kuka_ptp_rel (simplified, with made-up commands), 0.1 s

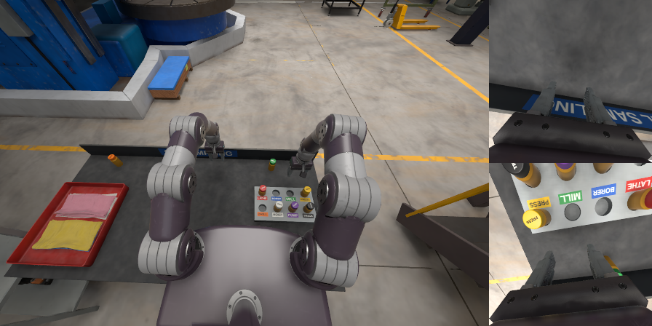R joints 8 40 30 83 -1 28 -10, 474 -249 134, -1 0 -100, -3 100 0, 62. L joints -1 58 15 66 0 41 2, 562 183 129, 0 0 -100, -3 100 0, 54. Torso joints 814. Base. Camera 16 3 879, 57 3 -82, 5 -100 0

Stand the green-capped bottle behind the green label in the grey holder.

R: PTP_REL {A1 -1.66, A2 1.86, A3 -1.26, A4 -2.42, A5 0.01, A6 1.82, A7 1.65}
